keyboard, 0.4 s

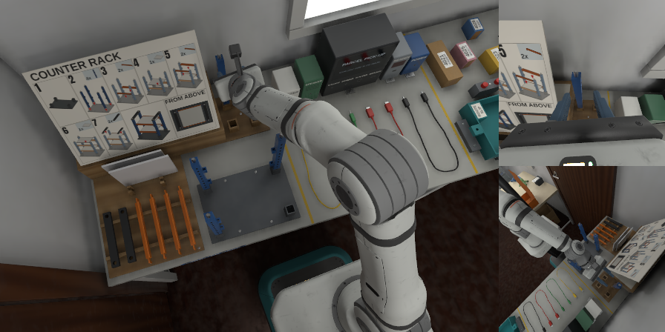R -59 817 532, -27 65 71, 92 -4 39, 44. Camera 1894, -1 95 32, 100 1 0

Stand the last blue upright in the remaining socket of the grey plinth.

> a16 f6 w11 i2 e5 j3
